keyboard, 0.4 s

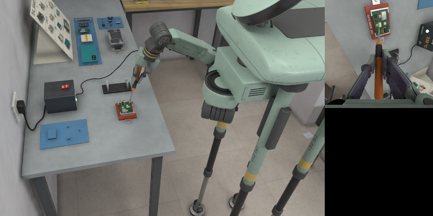R -61 795 1049, -36 93 12, -93 -35 -7, 15. Base. Camera 921, 4 67 74, 100 -6 0

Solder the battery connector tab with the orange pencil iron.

> a16 f3 w13 x15
